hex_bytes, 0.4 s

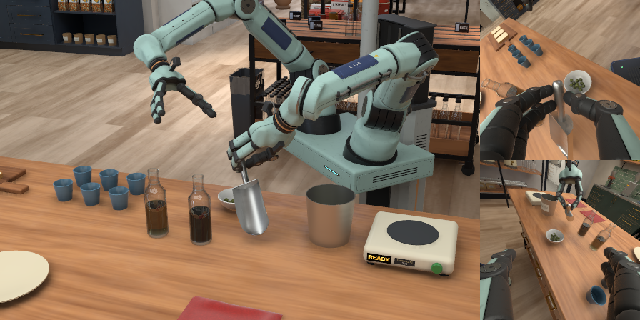R -175 596 1805, 43 53 -73, -78 -19 -59, 152, tips 0 -92 176, 15 90 178, -15 90 178. L -2 631 1509, -51 73 45, 83 27 49, 13, tips 0 17 176, 15 -20 177, -15 -17 177. Camera 804, -1 38 92, 100 2 0

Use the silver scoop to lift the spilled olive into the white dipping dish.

80080080080080080000080080080080080080080080080067A83493E9534F59B6FFF80080080080080F7FC8007F680E
